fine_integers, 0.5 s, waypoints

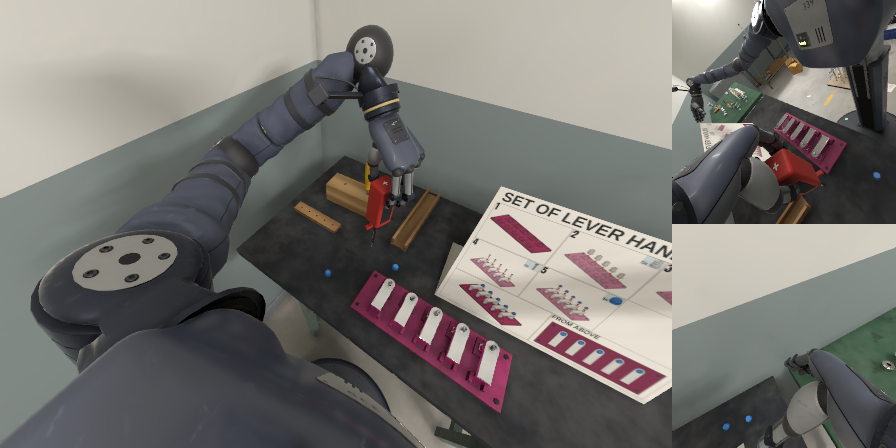R 617 -613 1128, 38 56 -73, 70 -69 -17, 96, tips 15 -12 123, 21 106 124, 4 106 125, -13 107 122, -28 104 102. L 423 148 1149, 0 0 -100, 40 92 0, 36, tips 15 -21 124, 24 -72 125, 6 -72 125, -10 -42 56, -22 -42 51. Base. Head 35 52. Camera 112 43 1458, 50 35 -79, 57 -82 0
61710,-61326,112759,-24168,-9254,-8275,9600,1496,-1204,12306,2111,10567,12423,397,10635,12532,-1252,10671,12161,-2814,10438,10221,42308,14824,114944,6439,30708,9,3592,1510,-2085,12423,2375,-7167,12550,601,-7187,12511,-994,-4240,5603,-2185,-4183,5110,0,0,0,6106,9097

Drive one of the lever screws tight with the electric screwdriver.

61697,-61347,112752,-24163,-9252,-8281,9600,1492,-1200,12307,2112,10562,12425,393,10631,12533,-1256,10666,12164,-2816,10434,10224,37307,6281,113804,8325,30306,-151,2129,1866,-5360,11327,2194,-5414,12135,552,-5643,11987,-996,-4319,5516,-2148,-4189,5124,-1,2,2,6106,9097
